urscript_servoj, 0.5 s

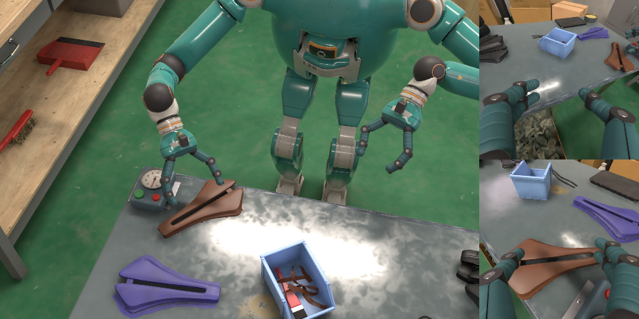R joints 63 49 -2 94 67 -73 67, 673 -232 79, 56 51 -65, 71 -70 6, 109, tips 0 -64 146, 12 62 147, -12 63 147. L joints 60 71 -15 138 49 -72 135, 538 171 148, 74 -35 -58, -42 -91 0, 60, tips 0 39 146, 12 -38 147, -12 -38 147. Torso joints 323. Camera 1410 85 1089, -63 -18 -75, -25 97 -2
servoj([1.0961, 0.8561, -0.0281, 1.6374, 1.1698, -1.2817, 1.1762]) # right
rq_move(34) # right
set_thumb([0.000, -0.064, 0.146]) # right
set_index([0.012, 0.062, 0.147]) # right
set_middle([-0.012, 0.063, 0.147]) # right
servoj([1.0399, 1.2306, -0.2560, 2.4146, 0.8496, -1.2565, 2.3551]) # left
rq_move(133) # left
set_thumb([0.000, 0.039, 0.146]) # left
set_index([0.012, -0.038, 0.147]) # left
set_middle([-0.012, -0.038, 0.147]) # left
set_torso([0.323])

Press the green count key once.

servoj([1.0163, 0.8948, 0.0439, 1.7786, 0.9550, -1.2966, 1.5462]) # right
rq_move(33) # right
set_index([0.012, 0.063, 0.147]) # right
set_thumb([0.000, 0.039, 0.145]) # left
